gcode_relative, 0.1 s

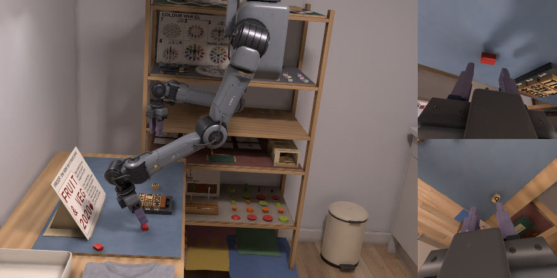R 399 -268 201, 0 0 -100, 82 -57 0, 33. L 374 297 65, -42 -18 -89, 39 -92 0, 47. Base. Camera 162 1800 920, -1 -94 -33, -100 -2 8

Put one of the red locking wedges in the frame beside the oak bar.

T2 G91 G1 X-0.2 Y0.3 Z-8.6
